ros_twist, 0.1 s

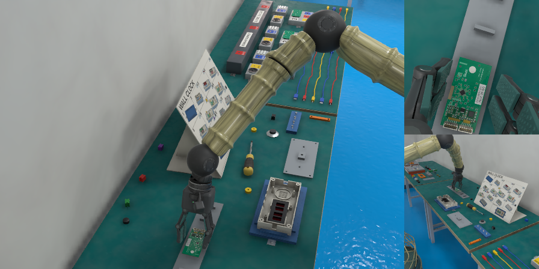R 725 196 49, -7 34 -94, 98 22 0, 60. Base. Camera 228 1042 1105, 40 -71 -58, -87 -49 0

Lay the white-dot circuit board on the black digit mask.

twist: {linear: {x: 0.002, y: -0.001, z: -0.035}, angular: {x: 0.00, y: 0.00, z: 0.00}}
gripper: {position: 0.060}
cmd_vel: {linear: {x: 0.000, y: 0.000}, angular: {z: 0.00}}
